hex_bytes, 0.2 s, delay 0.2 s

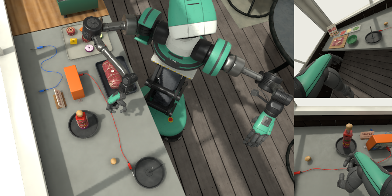R -23 1273 511, 27 84 -47, -94 32 4, 12, tips 17 28 106, 17 66 108, 6 43 74, -10 40 66, -21 39 59. L 588 1087 369, 0 100 0, 44 0 90, 96, tips 15 12 123, 21 -106 124, 4 -106 125, -13 -107 122, -28 -104 102. Base. Camera 1422, 9 90 43, 99 -10 0

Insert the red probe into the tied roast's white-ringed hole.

9897D39E27E375465BDFE800800800800800800800800800800800800800800800800800800800800800000800800800800800800800800800800800800800800800800800800
